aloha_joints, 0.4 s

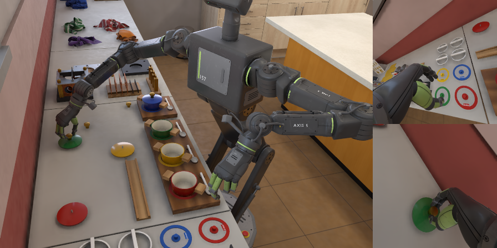R joints 34 65 -51 85 54 -42 23, 511 -446 44, -2 -6 -100, 100 0 -2, 20, tips 14 30 123, 24 65 124, 6 66 125, -10 41 57, -22 41 52. L joints 70 91 -72 134 60 -63 51, 386 336 230, 0 1 -100, -100 0 0, 52, tips 15 -13 124, 24 -81 126, 6 -80 125, -10 -40 66, -22 -39 60. Torso joints 459. Base. Camera 970 758 936, -58 -59 -56, -73 68 4
[1.214, 1.585, -1.263, 2.345, 1.050, -1.092, 0.891, 0.55, 0.015, -0.013, 0.124, 0.024, -0.081, 0.126, 0.006, -0.080, 0.125, -0.010, -0.040, 0.066, -0.022, -0.039, 0.060, 0.601, 1.143, -0.892, 1.479, 0.943, -0.725, 0.394, 0.21, 0.014, 0.030, 0.123, 0.024, 0.065, 0.124, 0.006, 0.066, 0.125, -0.010, 0.041, 0.057, -0.022, 0.041, 0.052, 0.459, 0.000, 0.000, 0.000]

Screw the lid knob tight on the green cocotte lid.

[1.215, 1.584, -1.263, 2.345, 1.051, -1.093, 0.891, 0.54, 0.015, -0.013, 0.124, 0.024, -0.081, 0.126, 0.006, -0.080, 0.125, -0.010, -0.040, 0.066, -0.021, -0.039, 0.060, 0.568, 0.952, -0.774, 1.533, 0.436, -1.281, 1.344, 0.05, 0.017, 0.046, 0.118, 0.022, 0.058, 0.123, 0.006, 0.057, 0.122, -0.010, 0.043, 0.056, -0.021, 0.041, 0.051, 0.459, 0.000, 0.000, -0.001]
